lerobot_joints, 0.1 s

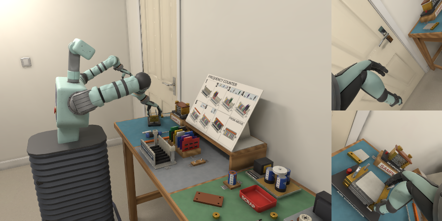R joints 113 31 -101 99 -142 90 -89, 529 5 66, 3 2 -100, 96 -29 2, 50, tips 12 6 104, 17 69 106, 3 70 106. L joints 27 83 9 85 114 -94 21, 505 527 193, 0 0 -100, -99 16 0, 66, tips 13 0 105, 18 -79 105, 3 -79 105. Torso joints 210. Base. Camera -32 -1484 658, 38 87 -33, 91 -41 -2
{"right_j1.pos": 112.5, "right_j2.pos": 30.6, "right_j3.pos": -101.2, "right_j4.pos": 98.9, "right_j5.pos": -142.3, "right_j6.pos": 89.7, "right_j7.pos": -89.2, "right_grip.pos": 62, "right_thumb_x.pos": 12.4, "right_thumb_y.pos": 6.3, "right_thumb_z.pos": 104.3, "right_index_x.pos": 17.2, "right_index_y.pos": 69.0, "right_index_z.pos": 105.7, "right_middle_x.pos": 3.0, "right_middle_y.pos": 69.6, "right_middle_z.pos": 105.6, "left_j1.pos": 27.4, "left_j2.pos": 83.1, "left_j3.pos": 9.5, "left_j4.pos": 85.0, "left_j5.pos": 113.7, "left_j6.pos": -93.9, "left_j7.pos": 20.9, "left_grip.pos": 82, "left_thumb_x.pos": 12.6, "left_thumb_y.pos": -0.1, "left_thumb_z.pos": 104.7, "left_index_x.pos": 17.7, "left_index_y.pos": -78.8, "left_index_z.pos": 105.4, "left_middle_x.pos": 3.4, "left_middle_y.pos": -78.9, "left_middle_z.pos": 105.1, "t1.pos": 210.3, "forward.pos": 0.0, "left.pos": 0.0, "turn_left.pos": 0.0}

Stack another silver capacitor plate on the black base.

{"right_j1.pos": 112.1, "right_j2.pos": 30.6, "right_j3.pos": -101.3, "right_j4.pos": 99.1, "right_j5.pos": -142.7, "right_j6.pos": 89.5, "right_j7.pos": -88.6, "right_grip.pos": 44, "right_thumb_x.pos": 13.1, "right_thumb_y.pos": 27.5, "right_thumb_z.pos": 101.7, "right_index_x.pos": 17.0, "right_index_y.pos": 57.4, "right_index_z.pos": 104.5, "right_middle_x.pos": 3.4, "right_middle_y.pos": 61.5, "right_middle_z.pos": 104.2, "left_j1.pos": 27.2, "left_j2.pos": 83.1, "left_j3.pos": 9.6, "left_j4.pos": 85.1, "left_j5.pos": 113.8, "left_j6.pos": -93.8, "left_j7.pos": 20.9, "left_grip.pos": 82, "left_thumb_x.pos": 12.6, "left_thumb_y.pos": 0.2, "left_thumb_z.pos": 104.6, "left_index_x.pos": 17.7, "left_index_y.pos": -79.0, "left_index_z.pos": 105.4, "left_middle_x.pos": 3.3, "left_middle_y.pos": -79.1, "left_middle_z.pos": 105.1, "t1.pos": 210.4, "forward.pos": 0.2, "left.pos": 0.0, "turn_left.pos": 0.0}
